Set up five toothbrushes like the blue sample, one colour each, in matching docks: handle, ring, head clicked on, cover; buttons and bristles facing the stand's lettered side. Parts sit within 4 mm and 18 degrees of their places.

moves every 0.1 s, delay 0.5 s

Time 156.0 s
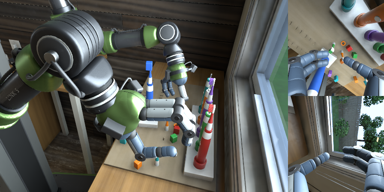C537 R511570308588542479542410494029t500476629i512523631m488523631e399577336 L523628411499600501541501409032t500525630i512476631m488476631e431576441

hold
L499510500
L499521500500501500500
L499532500
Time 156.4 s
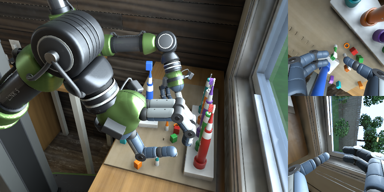C537 R511570308588543479542410494029t500476629i512523631m488523631e399577336 L522633412500600500540500408032t500525630i512476631m488476631e430576442

L500537500
L500536500
L500532500
L499525500
L499518500
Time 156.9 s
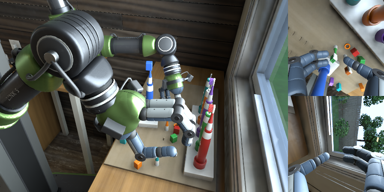C537 R511570308588543479542410494029t500476629i512523631m488523631e399577336 L522638412500600500539500408032t500525630i512476631m488476631e430576442

L499511501
L499505501
hold
hold
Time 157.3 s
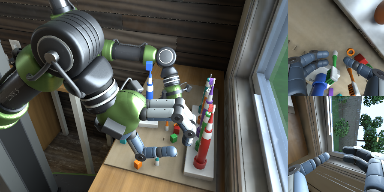C537 R511570308588543479542410494029t500476629i512523631m488523631e399577336 L522650412500600500539500408032t500525630i512476631m488476631e432576442

Lt500496500i500504500m500504500
Lt500495500i500505500m500505500
Lt500495500i500505500m500505500
Lt500495500i500505500m500505500
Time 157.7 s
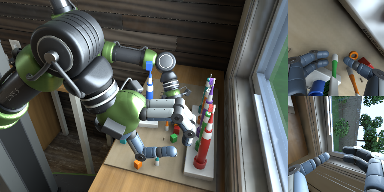C537 R511570308588543479542410494029t500476629i512523631m488523631e399577336 L522652412500600500539500408031t500525630i512476631m488476631e433576441

Lt500495500i500505500m500505500
Lt500495500i500505500m500505500
Lt500495500i500505500m500505500
Lt500495500i500505500m500505500
Lt500495500i500505500m500505500
Lt500495500i500505500m500505500
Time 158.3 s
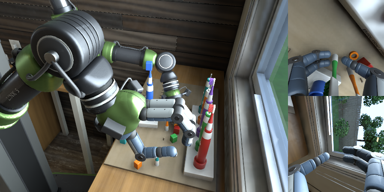C537 R511570308588543479542410494029t500476629i512523631m488523631e399577336 L522652412500600500539500408019t500518630i512482631m488482631e432576441

Lt500495500i500505500m500505500
Lt500499500i500501500m500501500
Lt500496497i500503498m500503498
Lt500492494i500506496m500506496
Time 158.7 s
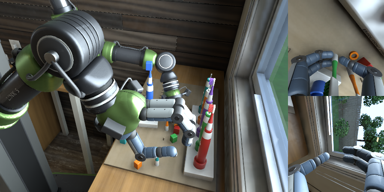C537 R511570308588543479542410494029t500476629i512523631m488523631e399577336 L522652412500600500539500408009t500513630i512487631m488487631e432576441

L499498500t500489492i500508495m500508495
L499491500t500490493i500508495
L499482500i500509495
L501470501
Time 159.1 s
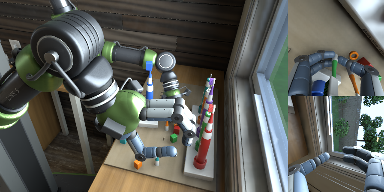C537 R511570308588542479542410494029t500476629i512523631m488523631e399577336 L522652412500600500539500408004t500511631i512490632m488490631e432576441

L502461502500500500500t500492496i500510494m500506497
L505450501502499501500i500511493m500505498
L508440498503499501500
L511432491504499501500
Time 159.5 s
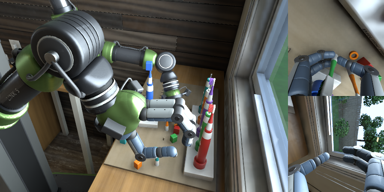C537 R511570308588543479542410494029t500476629i512523631m488523631e399577336 L522651412500600500539500408001t500509628i512490631m488492630e432576442

L511430484504500502500
L511432474504500502500
L512435466504500502500
L513441458504499502500
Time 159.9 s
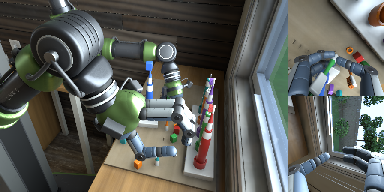C537 R511570308588542479542410494029t500476629i512523631m488523631e399577336 L523638412500600501539501408000t500508628i512490631m488493629e432576441

L516447451503499502500
L519456444503499502500
L524466440504499502500
L528479440506499503500
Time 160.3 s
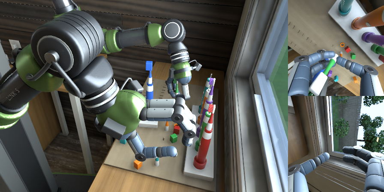C537 R511570308588542479542410494029t500476629i512523631m488523631e399577336 L527616407498600505540506408000t500508628i512489631m488493629e440574438

L531491443507499503500t500494497i500512492
L527502455507499503500
L520508470507499503500
L510508485
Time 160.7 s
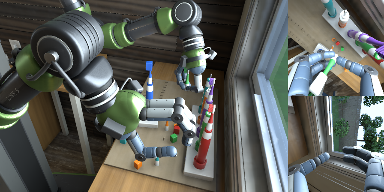C537 R511570308588542479542410494029t500476629i512523631m488523631e399577336 L533600391496599509540510409000t500508628i512489631m488493629e453568429

Li500512491m500502499
hold
hold
hold
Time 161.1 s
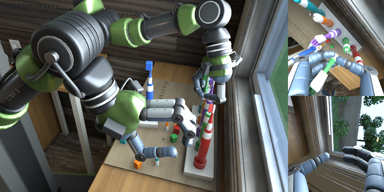C537 R511570308588543479542410494029t500476629i512523631m488523631e399577336 L542597374492598517541519411000t500507628i512490631m488494629e466558418

hold
L500500500502502498500
L500500499505505497500
L500500499506507496500
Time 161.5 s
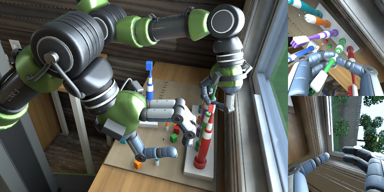C537 R511570308588542479542410494029t500476629i512523631m488523631e399577336 L544599371490597520541522412000t500507628i512490631m488494629e467556416

L499500499506508496500
L499503500505506497500
L499507500503503498500
L499509501
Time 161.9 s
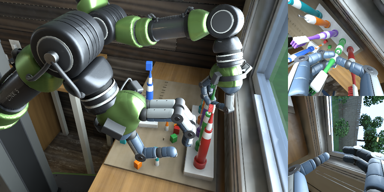C537 R511570308588543479542410494029t500476629i512523631m488523631e399577336 L545599371493597523539524411000t500507628i512490631m488494629e467556416

L499510501t500495498i500513490m500502500
L499510501
L499510501
L498512501
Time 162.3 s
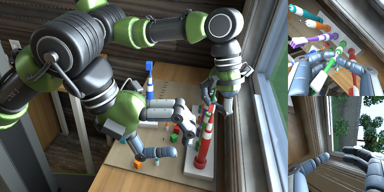C537 R511570308588542479542410494029t500476629i512523631m488523631e399577336 L545600371497596528534527410000t500507628i512490631m488494629e466556414

L499514501
L499514501
L499515502
L498518502
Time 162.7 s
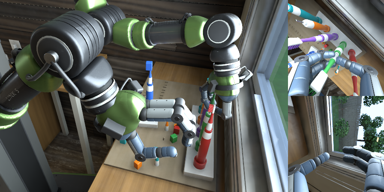C537 R511570308588542479542410494029t500476629i512523631m488523631e399577336 L545603371498596528534527410000t500507628i512489631m488495629e466556414

L498520502t500493495i500510496m500503498
hold
hold
L497507503
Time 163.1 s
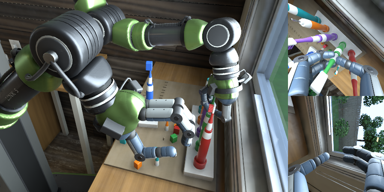C537 R511570308588542479542410494029t500476629i512523631m488523631e399577336 L545605371498596528535527410000t500507627i512489630m488495628e466556414

L497501503
L497496503
L498492503
L498491502
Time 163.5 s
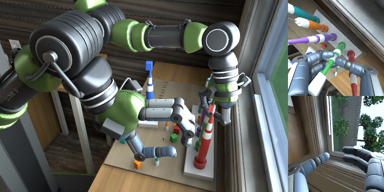C537 R511570308588542479542410494029t500476629i512523631m488523631e399577336 L545607370499596528535527410000t500506625i512488630m488494626e466556414

hold
L498495501
hold
hold
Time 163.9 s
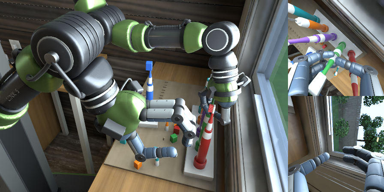C537 R511570308588543479542410494029t500476629i512523631m488523631e399577336 L545606371498596528534527410000t500506626i512488631m488495627e466557414

hold
L499502501
L499505501
L499505501
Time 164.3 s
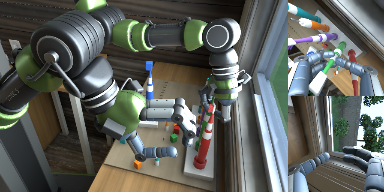C537 R511570308588542479542410494029t500476629i512523631m488523631e399577336 L545605371498596528534527410000t500506626i512489632m488495627e466557414

hold
hold
hold
Lt500497498i500505497m500502499
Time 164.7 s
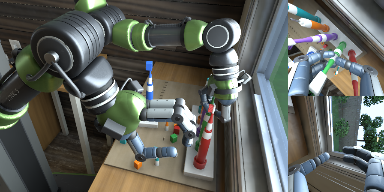C537 R511570308588543479542410494029t500476629i512523631m488523631e399577336 L545606371498596528534527410000t500506626i512489632m488495627e466557414

Lt500501500i500501500m500501500
Lt500502500i500499500m500498500
Lt500503500i500497500m500497500
Lt500503500i500496500m500495500
Lt500509501i500492499m500489501
Lt500515502i500486498m500480502
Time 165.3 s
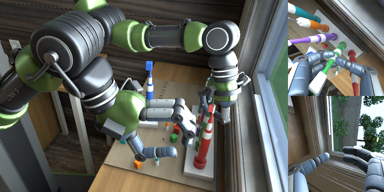C537 R511570308588543479542410494029t500476629i512523631m488523631e399577336 L545606371498596528534527410000t500506626i512488632m488495627e466556414

Lt500514503i500486498m500479503
Lm500484502
Li500499500m500496501
L498494501t500502501i500503501m500502501
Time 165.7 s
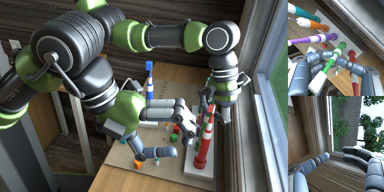C537 R511570308588543479542410494029t500476629i512523631m488523631e399577336 L545606371498596528534527410004t500510626i512485632m488492627e466557414

L498484501
L499473501m500503500
L499465501
L499462501
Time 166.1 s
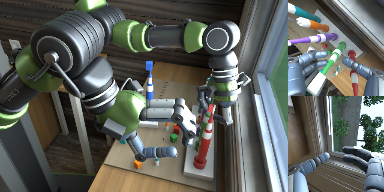C537 R511570308588542479542410494029t500476629i512523631m488523631e399577336 L545606371498596528534528410036t500524629i512471630m488471630e466557414

L499461501
L497463500
L494467499499501500500
L484471495498502501500
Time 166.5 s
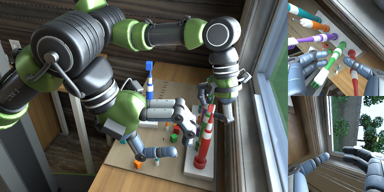C537 R511570308588542479542410494029t500476629i512523631m488523631e399577336 L545600371498596528534527410033t500525630i512475631m488475631e466556414

L471475490497502501500
L458486486496503501500
L448502483496503501500
L445522483496503501500
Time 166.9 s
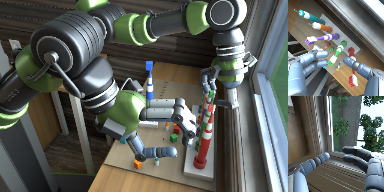C537 R511570308588543479542410494029t500476629i512523631m488523631e399577336 L545589371498596528534527410033t500525630i512475631m488475630e468554413

L447537485496502501500
L452549488497502501500
L458557490497502501500
L464562492497502501500
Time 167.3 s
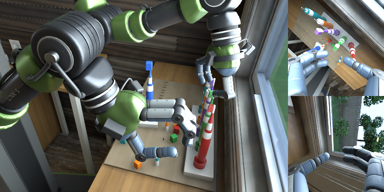C537 R511570308588543479542410494029t500476629i512523631m488523631e399577336 L536583367498597525532524408033t500525630i512475631m488475630e462558413

L469566494497502501500
L474567496496502501500
L479567498496502501500
L485561500496503500500
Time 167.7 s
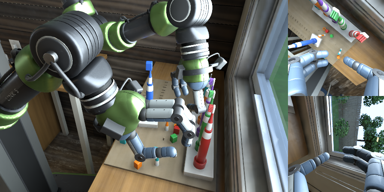C537 R511570308588542479542410494029t500476629i512523631m488523631e399577336 L519594362498598521529521407033t500525630i512475631m488475630e449566417

L490551501496503500500
L495536501496502500500
hold
L499508501
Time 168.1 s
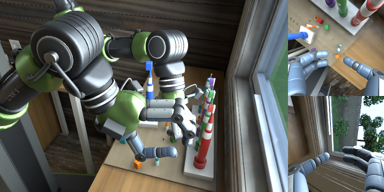C537 R511570308588543479542410494029t500476629i512523631m488523631e399577336 L510615360497598518527518405033t500525630i512475631m488475630e441571422

hold
hold
hold
L499506501500502500500
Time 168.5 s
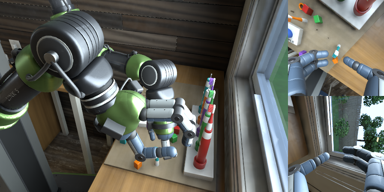C537 R511570308588543479542410494029t500476629i512523631m488523631e399577336 L507632359497599514524514404033t500525630i512475631m488475630e438572424

L499515501
L499527501500502500500
L499535501
L499538501
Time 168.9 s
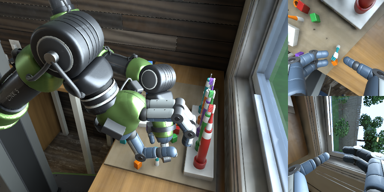C537 R511570308588542479542410494029t500476629i512523631m488523631e399577336 L507633359497599514524514404033t500525630i512475631m488475630e438572424

L499536501
L499528501
L499520501
L499511500
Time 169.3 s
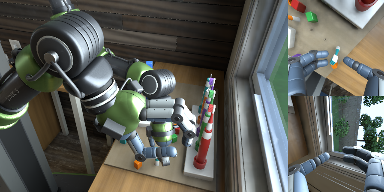C537 R511570308588543479542410494029t500476629i512523631m488523631e399577336 L507640360497599514522514403033t500525630i512475631m488475630e438572424

hold
hold
L499500501
hold
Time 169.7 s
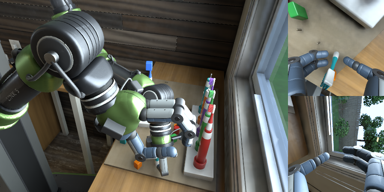C537 R511570308588543479542410494029t500476629i512523631m488523631e399577336 L507650360497599514522514403033t500525630i512475631m488475630e440571423

hold
Lt500495500i500505500m500505500
hold
Lt500495500i500505500m500505500
Lt500495500i500505500m500505500
Lt500495500i500505500m500505500
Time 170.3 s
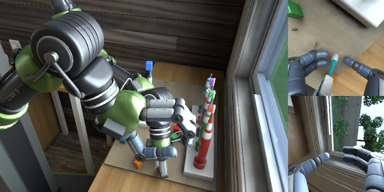C537 R511570308588543479542410494029t500476629i512523631m488523631e399577336 L507651359497599514522514403033t500525630i512475631m488475630e440571423

Lt500495500i500505500m500505500
Lt500495500i500505500m500505500
Lt500495500i500505500m500505500
Lt500495500i500505500m500505500
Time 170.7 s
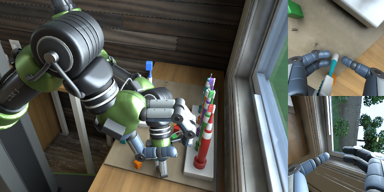C537 R511570308588543479542410494029t500476629i512523631m488523631e399577336 L507651360497599514522514403022t500520630i512480631m488481630e440571423

Lt500495500i500505500m500505500
Lt500495500i500505500m500505500
Lt500501500i500506500m500501500
Lt500496497i500503498m500502498
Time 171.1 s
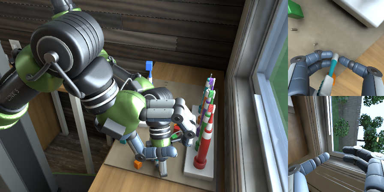C537 R511570308588543479542410494029t500476629i512523631m488523631e399577336 L507651360497599514522514403010t500514630i512486631m488486630e440571423

Lt500492494i500506495m500505496
Li500504496
hold
L499495501i500506496m500505498
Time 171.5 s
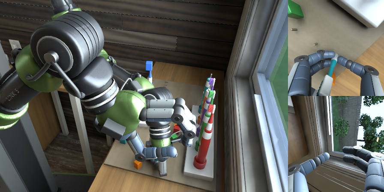C537 R511570308588542479542410494029t500476629i512523631m488523631e399577336 L507651359497599514522514403003t500511630i512490632m488490631e440571423

L499487501
L499478502t500494497
L500469503
L501461508
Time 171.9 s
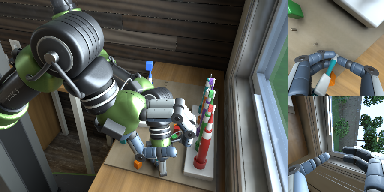C537 R511570308588543479542410494029t500476629i512523631m488523631e399577336 L507652359497599514522514403001t500509628i512490631m488491630e440571423

L504451516501500501500
L508445525
L512442533t500493496i500508495
L515444538502499500500t500492496m500506498
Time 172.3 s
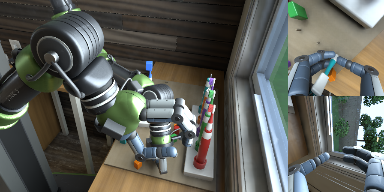C537 R511570308588542479542410494029t500476629i512523631m488523631e399577336 L507646360497599514522514403001t500509628i512490631m488491630e439572424

L518445541t500491495i500509494m500506497
L521446542t500492495
L524448543i500510494
L527450543502499501500
